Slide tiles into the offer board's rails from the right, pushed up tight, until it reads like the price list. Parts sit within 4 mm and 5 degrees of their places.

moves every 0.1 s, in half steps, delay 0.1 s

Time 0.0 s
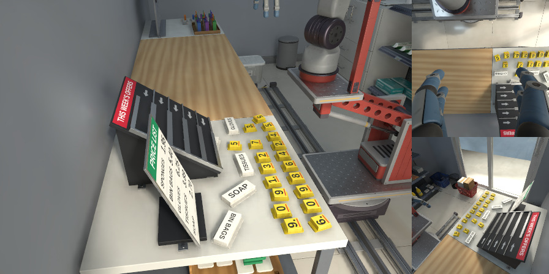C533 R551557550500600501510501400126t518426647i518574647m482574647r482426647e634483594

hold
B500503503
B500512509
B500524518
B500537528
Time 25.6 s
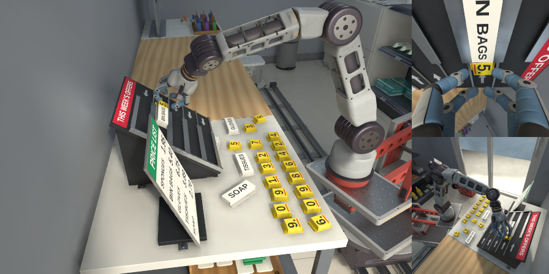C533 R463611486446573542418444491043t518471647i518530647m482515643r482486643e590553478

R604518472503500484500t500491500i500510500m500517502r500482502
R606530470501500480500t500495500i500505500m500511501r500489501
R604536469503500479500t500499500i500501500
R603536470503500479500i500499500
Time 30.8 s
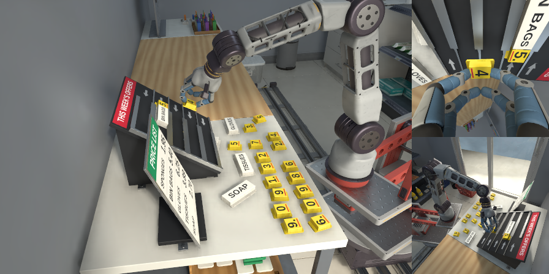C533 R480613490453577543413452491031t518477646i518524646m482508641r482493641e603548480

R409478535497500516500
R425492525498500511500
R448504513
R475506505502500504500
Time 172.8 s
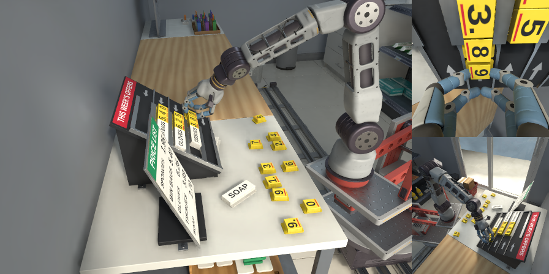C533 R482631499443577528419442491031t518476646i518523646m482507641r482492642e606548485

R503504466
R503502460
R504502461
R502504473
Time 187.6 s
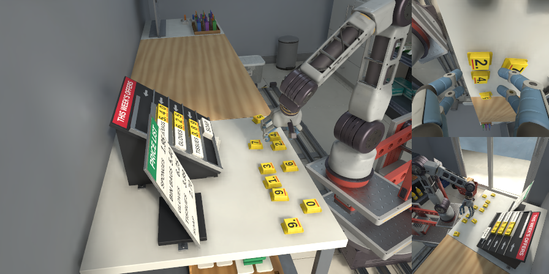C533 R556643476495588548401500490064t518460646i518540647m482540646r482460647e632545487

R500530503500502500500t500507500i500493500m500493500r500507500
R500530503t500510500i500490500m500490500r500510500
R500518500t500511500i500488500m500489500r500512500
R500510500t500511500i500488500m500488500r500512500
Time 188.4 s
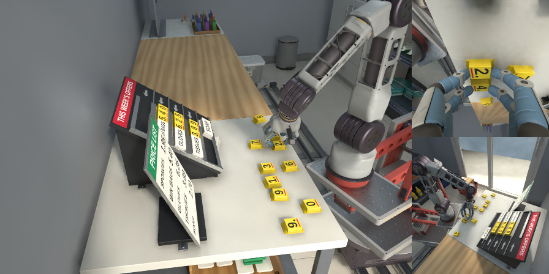C533 R556649476496588548400500491034t518476647i518526647m482523646r482478646e629545485

Rt500511496i500482494m500487495r500513495
Rt500511497m500490497
R500496500t500513497i500480494m500493498r500507498
R500490500m500497500r500503500
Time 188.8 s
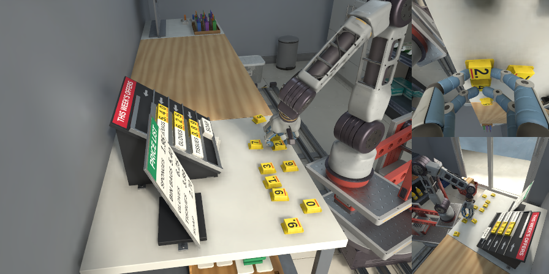C533 R556649476496588548400500490033t518477646i518525647m482510642r482490641e629545485

R496476502499500502500
R489464506499500504500
R467454519499500510500
R444450534500500516500
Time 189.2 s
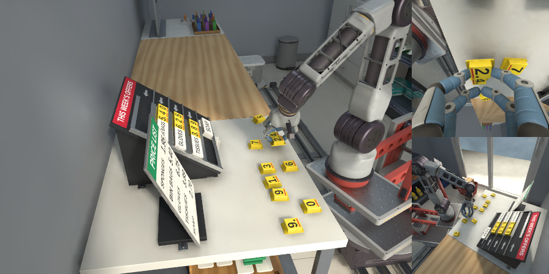C533 R554643477494588547400498490032t518478646i518526647m482508642r482492642e632545486

R425462546499500523500
R416476551499500526500
R413486551499500528500
R411490553499500531500
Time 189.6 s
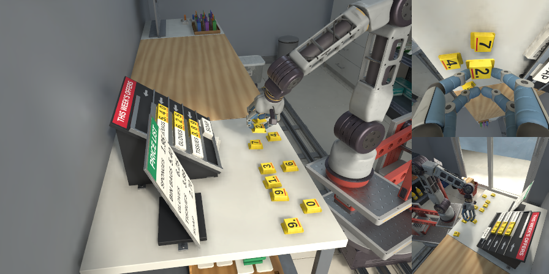C533 R538636486480587546402482491032t518478646i518526647m482508642r482492642e633545486

R411492553498500533500
R411494553496500531500
R411492553496498531500
R410494552498498530500
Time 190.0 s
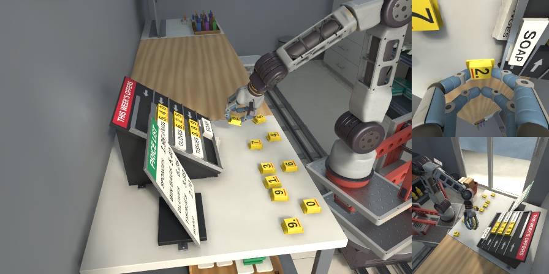C533 R519634498462581544408461492032t518478646i518526647m482508642r482492642e628545485

R410496549498500527500t501511497i500478493
R415504545496500523500
R434510533498498517500
R454514519499498510500
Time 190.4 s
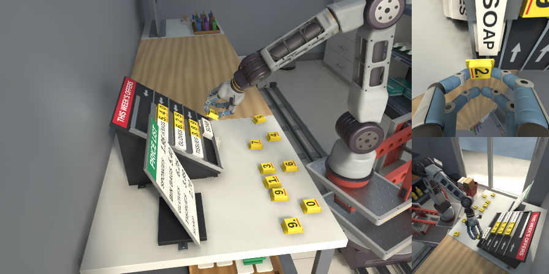C533 R500634508448574542416446493033t519477647i518526648m482508642r482492642e619545485

R476510506
hold
hold
hold
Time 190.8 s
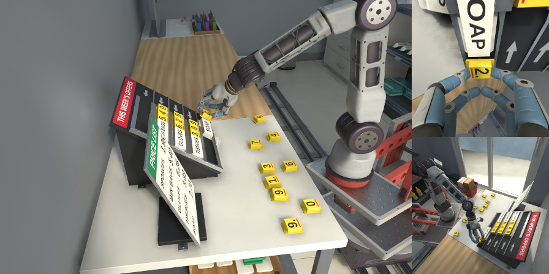C533 R496635509446573542418444492033t519477647i518526648m482508642r482492642e614546485

R496506502503498505500
R493510502505496510500
hold
R498504499
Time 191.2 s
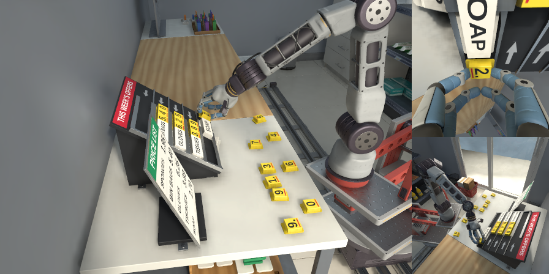C533 R495636509442570542420440490033t519477647i518526648m482508642r482492642e614546485

R496506499
R493510499
R493512499
R493510496
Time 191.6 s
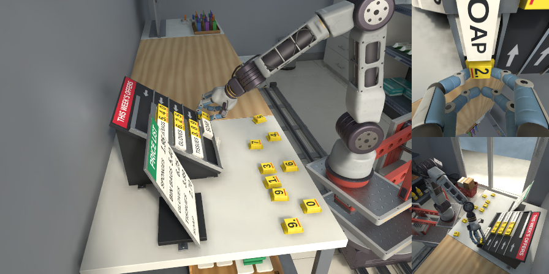C533 R494638509442570542420440490033t519477647i518526648m482508642r482492642e612546485

R497506495
R501504487
R503504476
R504504461
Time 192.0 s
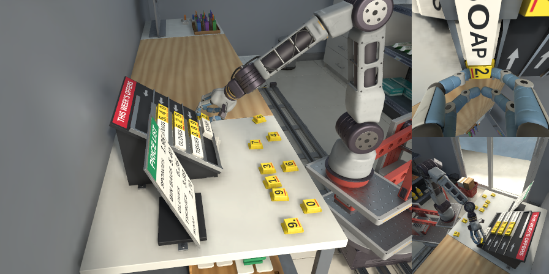C533 R494639507442570542421440490032t519478647i518526648m482508642r482492642e611547485

R505504446t500511496i501479492
R506504439
R506504439
R503504447
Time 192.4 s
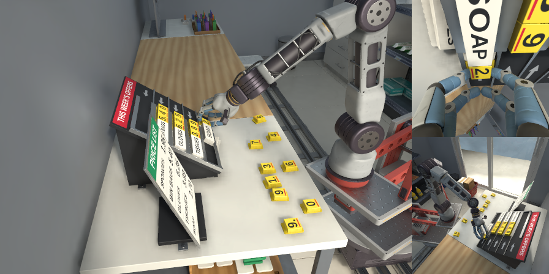C533 R495639497442569542421440490032t518478646i518526648m482508642r482492642e612546483

R502502467
hold
hold
hold
R500502494t500506498i500490497
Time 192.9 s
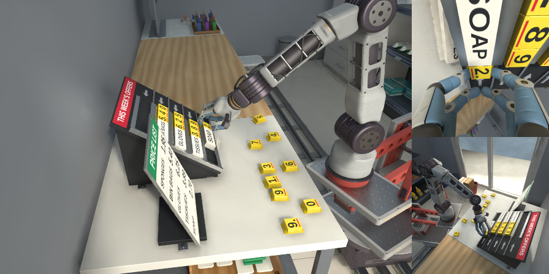C533 R495639491442569542421440490032t518478646i518526647m482508642r482492642e611547481

R501502493t500501500i500500501
R501500493t500499500i500501500m500501500r500499500
hold
R500498500t500498500i500501499m500502500r500498500
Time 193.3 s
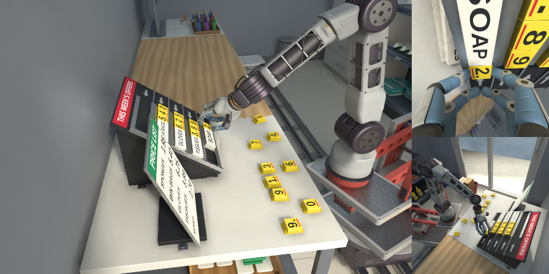C533 R496638490442570542421440490034t518477646i518527648m482509642r482492642e612547481

R504496501t500498500i500502500m500502500r500498500
R517486499500500497500t500495500i500505500m500506501r500494501
R536478495498500493500t500492500i500507500m500516503r500483503
R566480488496504478500t500490500i500509499m500521504r500479504
